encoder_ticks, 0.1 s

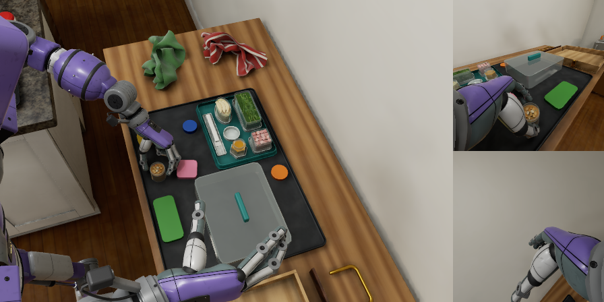R joints 68 68 -6 139 -128 67 -53, 461 -208 1378, 65 75 -13, 76 -64 7, 96, tips 15 -12 123, 21 106 124, 4 106 125, -13 107 122. L joints 52 74 -60 116 92 -31 9, 387 181 907, -22 -47 -86, -91 42 0, 52, tips 15 -14 124, 24 -80 125, 6 -81 125, -10 -41 66. Torso joints 478. Base. Camera 361 -394 1897, 20 49 -85, 95 -32 4
2820,2826,1984,3630,591,2815,1443,96,15,-12,123,21,106,124,4,106,125,-13,107,122,2640,2892,1370,3363,3100,1698,2148,52,15,-14,124,24,-80,125,6,-81,125,-10,-41,66,478,0,0,2048

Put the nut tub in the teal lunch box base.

2823,2826,1983,3630,592,2816,1443,96,15,-12,123,21,106,124,4,106,125,-13,107,122,2655,2894,1353,3362,3100,1705,2148,52,15,-13,124,24,-80,125,6,-81,125,-10,-41,66,478,0,0,2048
